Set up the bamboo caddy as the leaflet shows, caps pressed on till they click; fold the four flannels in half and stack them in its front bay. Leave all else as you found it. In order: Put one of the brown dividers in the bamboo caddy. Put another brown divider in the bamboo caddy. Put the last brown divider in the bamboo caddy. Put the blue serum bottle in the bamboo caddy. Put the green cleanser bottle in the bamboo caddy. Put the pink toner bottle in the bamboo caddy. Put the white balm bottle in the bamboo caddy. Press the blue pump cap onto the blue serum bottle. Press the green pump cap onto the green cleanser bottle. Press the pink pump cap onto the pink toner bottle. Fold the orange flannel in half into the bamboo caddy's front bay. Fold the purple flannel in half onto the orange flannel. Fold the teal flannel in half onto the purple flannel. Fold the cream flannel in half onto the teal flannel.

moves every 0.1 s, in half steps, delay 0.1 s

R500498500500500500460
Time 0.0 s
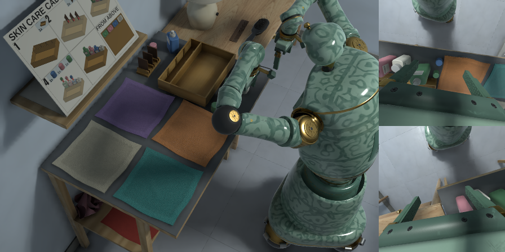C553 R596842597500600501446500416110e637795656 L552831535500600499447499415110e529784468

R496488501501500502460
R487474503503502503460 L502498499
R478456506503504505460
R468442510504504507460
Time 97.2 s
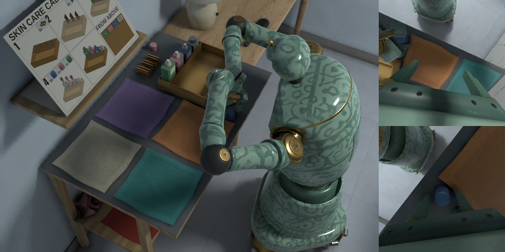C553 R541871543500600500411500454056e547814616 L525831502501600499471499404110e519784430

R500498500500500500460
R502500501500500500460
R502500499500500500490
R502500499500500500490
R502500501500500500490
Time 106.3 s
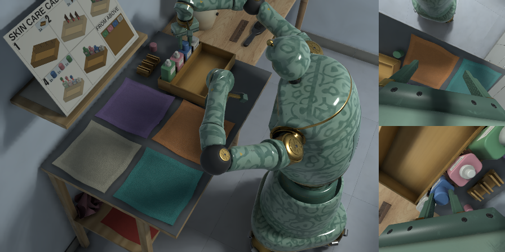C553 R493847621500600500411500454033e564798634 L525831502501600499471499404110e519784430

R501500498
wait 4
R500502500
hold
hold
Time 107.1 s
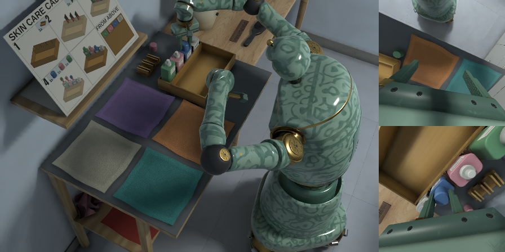C553 R493848620500600500411500454033e564798634 L525831502501600499471499404110e519784430

R500502500500500500521
hold
hold
R502498499
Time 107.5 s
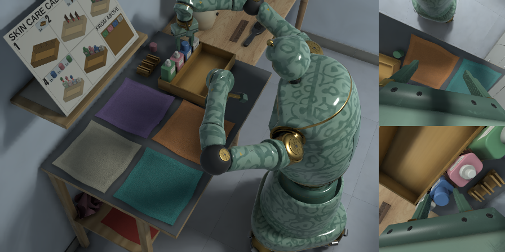C553 R492848620500600499411500454054e564798633 L525831502501600499471499404110e519784430

hold
hold
hold
R502480501
R502460499
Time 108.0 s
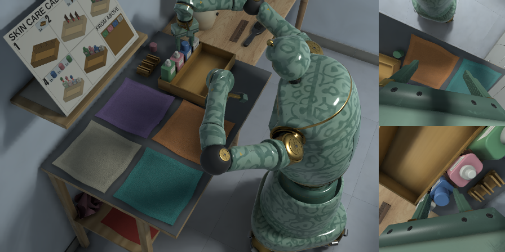C553 R493848620500600499411500454054e564798633 L525831502501600499471499404110e519784430

R507446496
R515444490
R538460475
R561480458
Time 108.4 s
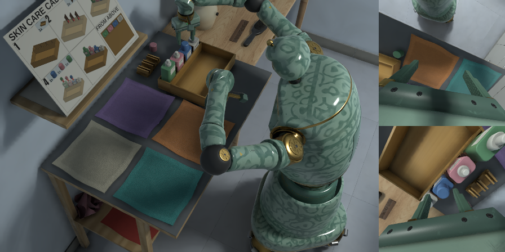C553 R494838619500600499411500454054e565793632 L525831502501600499471499404110e519784430

R568494448
R562502438
R546512428
R534520418
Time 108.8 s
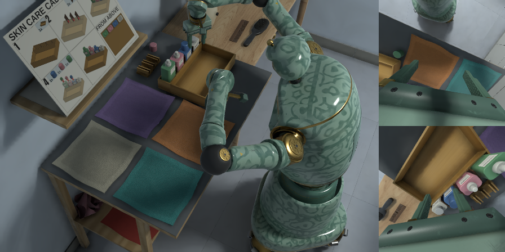C553 R507836609500600500411500454054e573791638 L525831502501600499471499404110e519784430

R529524415
R527524414
R527524414
R527524416
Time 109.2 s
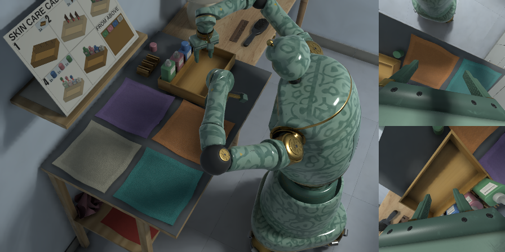C553 R513840592500600500411500454054e570793637 L525831502501600499471499404110e519784430

R527524414
R527524416
R527524416
R526524418
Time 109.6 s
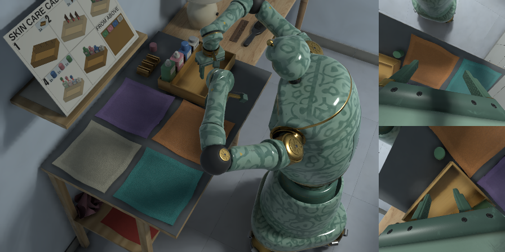C553 R519846574500600500411500454054e563796631 L525831502501600499471499404110e519784430

R525534424501500498500e458526462
R521542435
R519552453
R512556472
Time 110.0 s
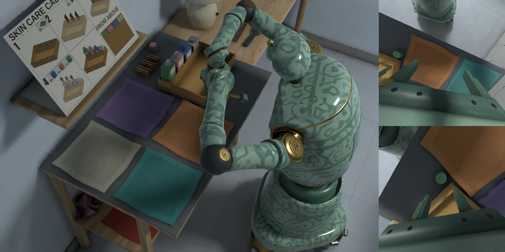C553 R524853557500600501411501454054e554801623 L525831502501600499471499404110e519784430

R508550486
R503538495
R502520499
hold
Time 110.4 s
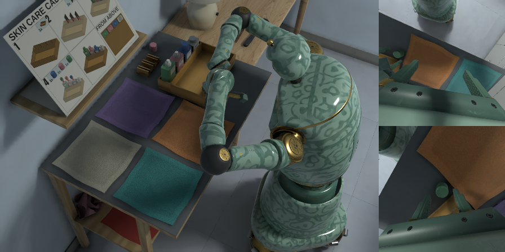C553 R526865553500600501411500454054e551808621 L525831502501600499471499404110e519784430

hold
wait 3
R501498502
hold
hold
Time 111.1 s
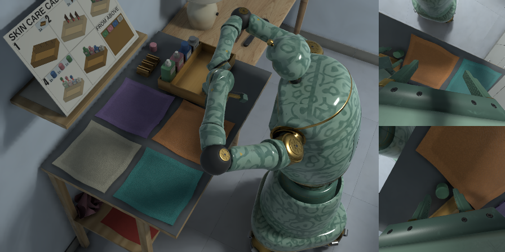C553 R526865554500600501411500454054e551808621 L525831502501600499471499404110e519784430

R501498498
hold
R500506500
R502518501
R502528501
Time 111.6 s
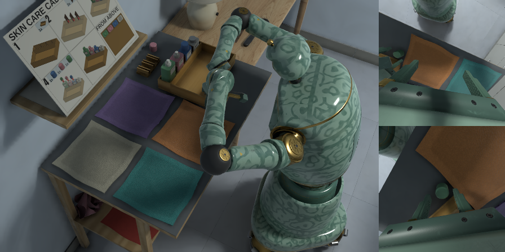C553 R526866554500600501411500454054e551809621 L525831502501600499471499404110e519784430

R500532500
R500524500
hold
hold
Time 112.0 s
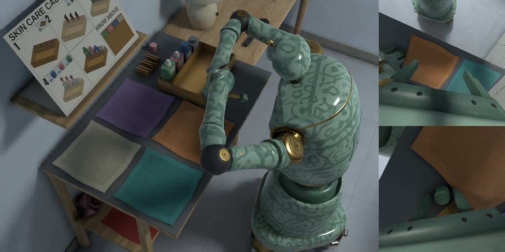C553 R526872554500600501411500454054e551812621 L525831502501600499471499404110e519784430

hold
R500500500500500500460
R500500500500500500460
R501500498500500500466
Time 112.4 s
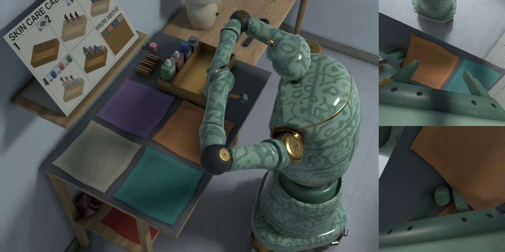C553 R526872554500600501411500454033e551812621 L525831502501600499471499404110e519784430

hold
hold
hold
R502480501
R502460501
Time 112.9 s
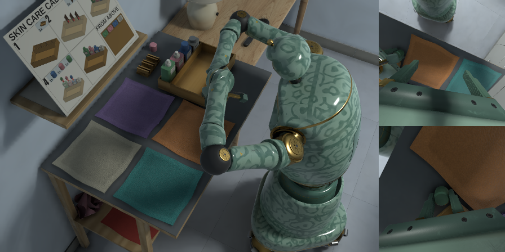C553 R526871553500600501411501454033e551812621 L525831502501600499471499404110e519784430

R502442501
R500432500
R498422499
R495420503
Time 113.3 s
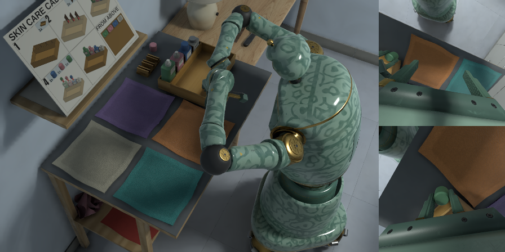C553 R525856554500600500411500454033e552802621 L525831502501600499471499404110e519784430

R474432518
R453450535
R440460546
R438464547499500502500
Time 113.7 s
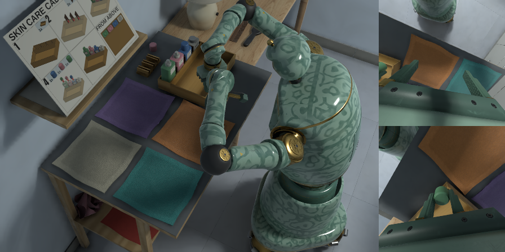C553 R519845559501600500411501454033e554796621 L525831502501600499471499404110e519784430

R436464547
R436464547
R436464547
R438464547
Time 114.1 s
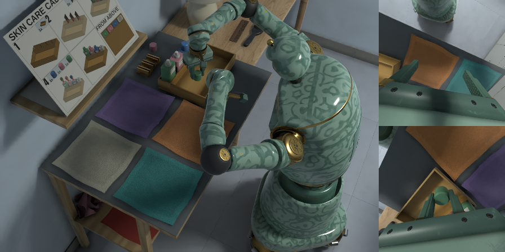C553 R504837569501600500411500454033e556791620 L525831502501600499471499404110e519784430

R438466547501500502500
R434472546
R429484547
R429494547
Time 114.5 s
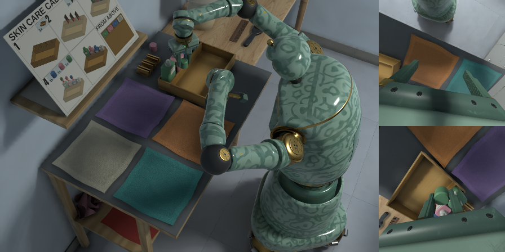C553 R489831580501600499411500454033e553787612 L525831502500600499471499404110e519784430

R435502543
R445506537503500503500
R462512525
R480514513
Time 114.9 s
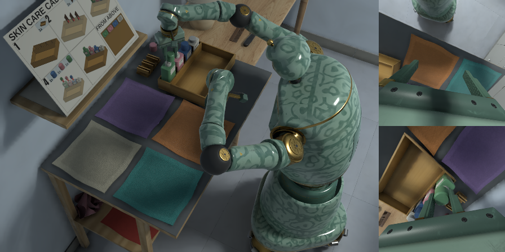C553 R478832587500600499411500454033e548790603 L525831502500600499471499404110e519784430

R493510504
R498504499
hold
hold
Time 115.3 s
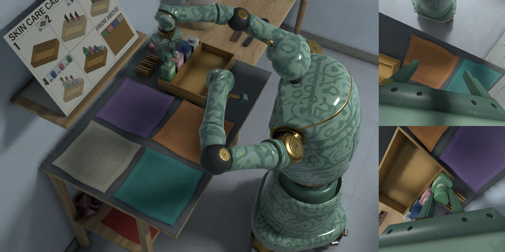C553 R476834588500600500411500454033e546792600 L525831502501600499471499404110e519784430

R502500501
R502504501
R502508499
R502510499
R501510498
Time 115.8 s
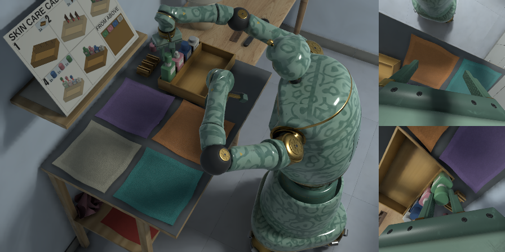C553 R476835588500600500411500454033e546792601 L525831502501600499471499404110e519784430

R500510500
R502510501
R502510501
R502510499
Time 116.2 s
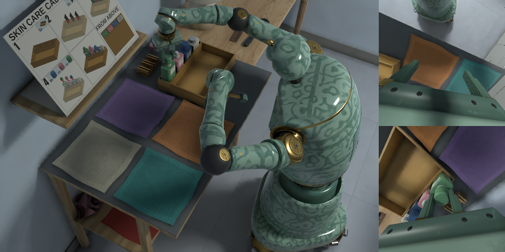C553 R476837588500600500411500454033e546793602 L525831502501600499471499404110e519784430

R502510499
R502510501
R500508500
R500506500
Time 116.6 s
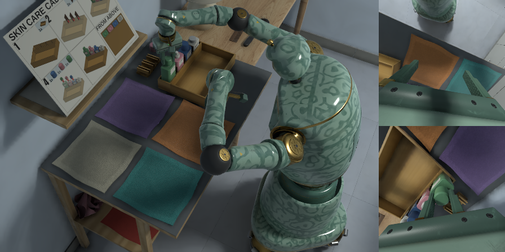C553 R476840588500600500411500454033e546795604 L525831502501600499471499404110e519784430

R501506498
R502510501
R500498500
R500498500
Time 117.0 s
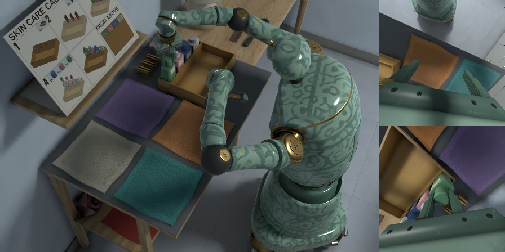C553 R476840588500600500411500454033e546795604 L525831502500600499471499404110e519784430

hold
hold
hold
hold
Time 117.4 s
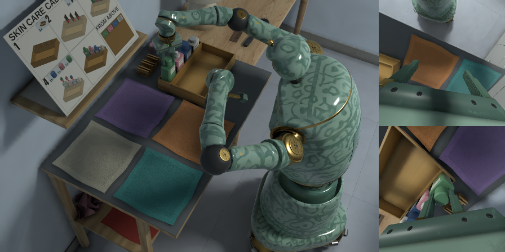C553 R476840588500600500411500454033e546795604 L525831502501600499471499404110e519784430

R502500501
R502502501
R500504500
R501506498
R501510498
